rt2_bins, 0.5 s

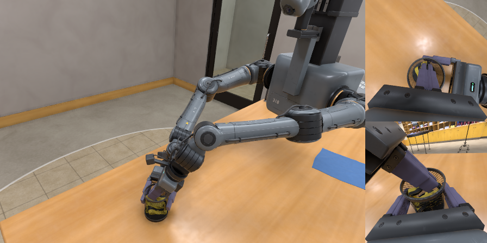R 770 89 54, 65 68 -33, 72 -69 0, 80. L 776 82 86, 40 -33 -85, -64 -77 0, 3. Base. Camera 984 601 669, -44 -76 -48, -88 47 6

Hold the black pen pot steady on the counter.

0 128 128 128 128 128 128 1 128 128 129 128 128 128 206 128 128 128
